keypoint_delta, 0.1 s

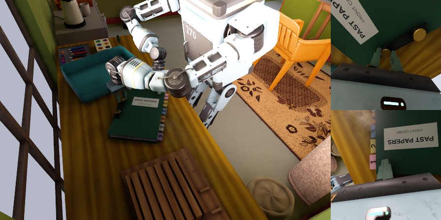R -16 757 850, 4 82 -58, -100 1 -5, 0. L -212 744 776, -1 100 2, -79 0 -61, 26. Base. Camera 813, 2 73 68, 100 -2 0

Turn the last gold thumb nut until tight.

R499502500500500501500500501 L499500500521500515480501483
